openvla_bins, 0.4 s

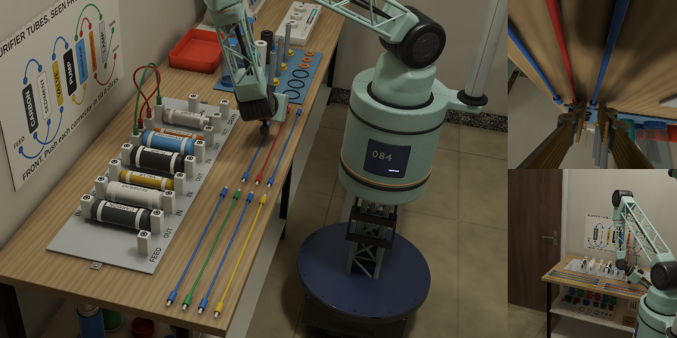R 73 -203 2057, 20 -8 98, -97 -19 18, 24. Base. Camera 1075, 5 -81 -59

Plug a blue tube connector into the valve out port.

128 128 128 128 128 128 0 128 128 128
